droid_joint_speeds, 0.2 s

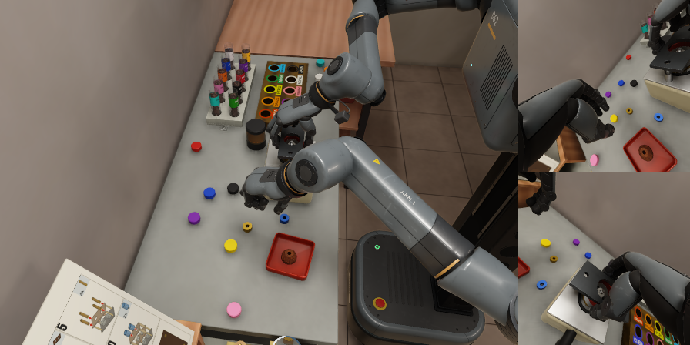R joints 64 36 -78 116 30 -88 93, 511 50 971, 1 0 -100, 100 3 1, 52, tips 16 9 123, 26 78 124, 6 77 125, -14 43 57. L joints 12 65 -18 126 53 -66 26, 538 258 993, -1 -1 -100, -94 34 0, 26, tips 17 -25 124, 25 -68 124, 6 -68 125, -13 -40 67. Torso joints 703. Base. Camera 472 717 1642, 12 -64 -76, -99 -16 -2

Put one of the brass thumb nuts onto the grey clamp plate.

[-0.05, -0.02, -0.06, -0.05, -0.08, 0.06, 0.02, 0.61, 0.000, 0.000, 0.000, 0.000, 0.000, 0.000, 0.000, 0.000, 0.000, 0.000, 0.000, 0.000, 0.01, 0.00, 0.00, -0.01, 0.00, 0.00, 0.00, 0.73, 0.000, 0.000, 0.000, 0.000, 0.000, 0.000, 0.000, 0.000, 0.000, 0.000, 0.000, 0.000, 0.000, 0.000, 0.000, 0.00]
